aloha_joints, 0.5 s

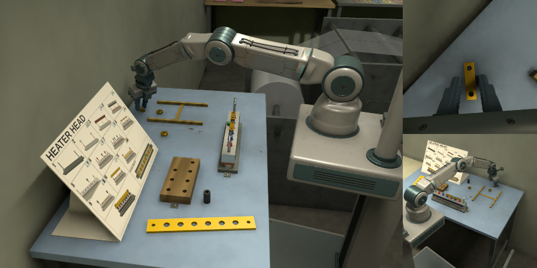R joints 1 76 -18 43 11 44 22, 824 -125 20, 29 -18 -94, -52 -85 0, 25. Torso joints 549. Base. Camera 162 1023 702, 27 -80 -54, -95 -32 -1
[0.014, 1.326, -0.312, 0.748, 0.198, 0.774, 0.384, 0.22, 0.549, 0.000, 0.000, 0.000]

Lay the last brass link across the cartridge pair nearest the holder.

[0.014, 1.335, -0.311, 0.746, 0.198, 0.766, 0.385, 0.22, 0.549, 0.000, 0.000, 0.000]
